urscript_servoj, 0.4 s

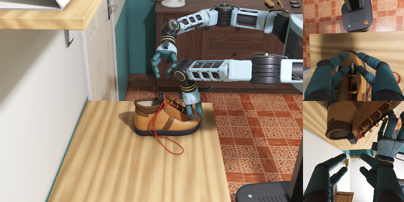R joints 92 37 -93 71 -42 49 31, 629 -52 245, 23 82 -53, -96 27 0, 30, tips 18 -23 131, 19 23 131, -19 23 131, -19 -23 131. L joints 98 7 -116 60 -52 78 124, 502 15 92, -28 -14 -95, 14 97 -19, 18, tips 19 17 131, 19 -17 131, -19 -17 131, -19 17 131. Torso joints 672. Base. Camera 798 1208 875, -8 -85 -51, -100 10 0
servoj([1.6079, 0.6451, -1.6205, 1.2411, -0.7244, 0.8500, 0.5448]) # right
rq_move(186) # right
set_thumb([0.018, -0.023, 0.131]) # right
set_index([0.019, 0.023, 0.131]) # right
set_middle([-0.019, 0.023, 0.131]) # right
set_ring([-0.019, -0.023, 0.131]) # right
servoj([1.7083, 0.1299, -2.0326, 1.0516, -0.9044, 1.3578, 2.1598]) # left
rq_move(214) # left
set_thumb([0.019, 0.017, 0.131]) # left
set_index([0.019, -0.017, 0.131]) # left
set_middle([-0.019, -0.017, 0.131]) # left
set_ring([-0.019, 0.017, 0.131]) # left
set_torso([0.672])
set_base([0.000, 0.000, 0.0000])

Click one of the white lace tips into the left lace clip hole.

servoj([1.6074, 0.6446, -1.6200, 1.2400, -0.7238, 0.8504, 0.5438]) # right
servoj([1.6857, 0.1202, -2.0283, 1.0117, -0.9057, 1.3568, 2.1207]) # left
rq_move(220) # left
set_thumb([0.019, 0.015, 0.130]) # left
set_index([0.019, -0.014, 0.130]) # left
set_middle([-0.019, -0.014, 0.130]) # left
set_ring([-0.019, 0.013, 0.130]) # left
set_base([0.000, 0.000, -0.0001])
